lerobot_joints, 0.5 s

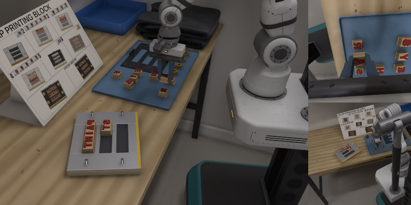R joints -5 12 136 0 33 109, 407 28 74, 0 0 -100, 97 -23 0, 25. Torso joints 434. Camera 397 988 655, 4 -81 -59, -100 -8 5
{"j1.pos": -4.8, "j2.pos": 11.6, "j3.pos": 135.8, "j4.pos": -0.5, "j5.pos": 32.5, "j6.pos": 108.8, "grip.pos": 23, "t1.pos": 434.0}

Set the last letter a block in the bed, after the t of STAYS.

{"j1.pos": -20.8, "j2.pos": 21.9, "j3.pos": 118.9, "j4.pos": 0.0, "j5.pos": 39.2, "j6.pos": 113.9, "grip.pos": 17, "t1.pos": 434.0}
